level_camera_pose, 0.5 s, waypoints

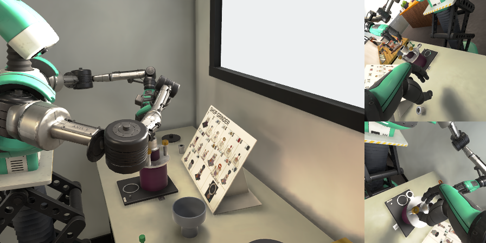R -139 402 940, 0 100 0, -73 0 68, 30, tips 15 24 124, 24 69 125, 6 69 125, -10 40 66, -22 39 59. L -183 455 1287, 0 100 -1, 6 1 100, 30, tips 15 -24 124, 23 -69 125, 6 -69 125, -10 -40 66, -21 -39 59. Base. Camera 651, -1 35 94, 100 2 0
R465600485500600500427500568030t500500500i500500500m500500500r500500500l500500500 L454614572500600499506501600030t500500500i500500500m500500500r500500500l500500500 B500500500

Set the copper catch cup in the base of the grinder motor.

R467598483500600499429500570029m500501500 L456611572498600500499500600049t500512500i500488500m500488500
